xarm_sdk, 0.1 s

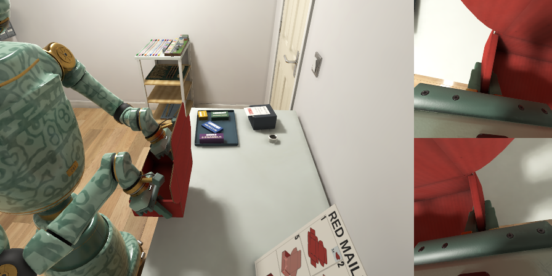R 496 -114 936, 53 1 -85, 4 -100 1, 9. L 486 117 935, 53 1 -85, 2 -100 0, 9. Base. Camera 675 -559 1552, -10 80 -60, 99 10 -3
right.set_servo_cartesian([496.1, -113.5, 935.7, 179.4, -32.2, 2.5])
right.set_gripper_position(73)
left.set_servo_cartesian([486.2, 116.7, 935.0, -179.8, -32.1, 1.1])
left.set_gripper_position(71)
base.move(0.0, 0.0, 0.0)

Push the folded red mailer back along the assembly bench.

right.set_servo_cartesian([497.5, -114.2, 935.0, 179.0, -32.3, 2.6])
right.set_gripper_position(67)
left.set_servo_cartesian([487.0, 117.7, 935.4, -179.9, -31.8, 0.9])
left.set_gripper_position(56)
base.move(9.2, 0.0, 0.0)
